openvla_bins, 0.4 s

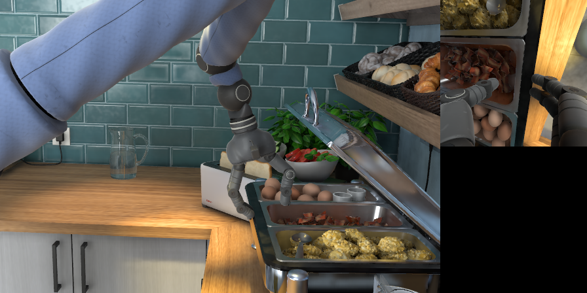R 108 130 1224, 29 94 20, -96 29 3, 64, tips 0 -42 176, 15 45 178, -15 45 177. Camera 612, 2 -98 -21

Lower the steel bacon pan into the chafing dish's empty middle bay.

128 126 127 128 128 128 99 128 128 128 128 127 128 128 127 128
